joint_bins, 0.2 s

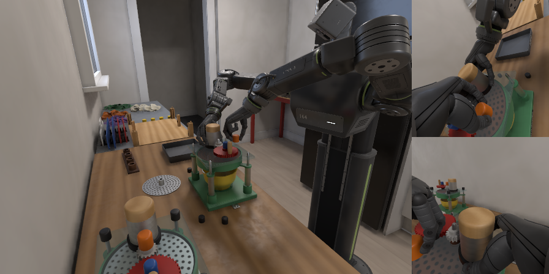R joints 106 73 -116 125 61 -27 82, 493 -172 171, 6 63 -78, 100 0 8, 53, tips 15 7 104, 20 69 105, 5 74 105, -9 35 47, -18 35 43. L joints 121 14 -113 110 81 -42 58, 443 -96 200, 0 0 -100, -67 74 0, 17, tips 13 -24 105, 20 -54 105, 5 -54 105, -9 -36 47, -18 -35 43. Torso joints 693. Base. Camera 917 503 480, -48 -81 -34, -85 52 -5

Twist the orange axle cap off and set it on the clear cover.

128 128 128 128 128 128 128 119 127 128 128 128 128 128 128 128 128 128 128 128 128 128 128 123 127 126 129 118 129 134 58 128 134 129 129 125 129 128 125 129 128 128 128 128 128 128 128 128 128 128
